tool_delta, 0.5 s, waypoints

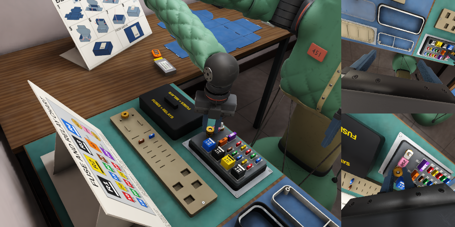R 140 614 609, 0 100 0, 99 0 -14, 23. L 356 407 329, 0 100 0, -62 0 79, 110. Camera 686, 2 68 74, 100 -3 0

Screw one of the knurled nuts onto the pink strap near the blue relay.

R500499500500501624492 L500500500
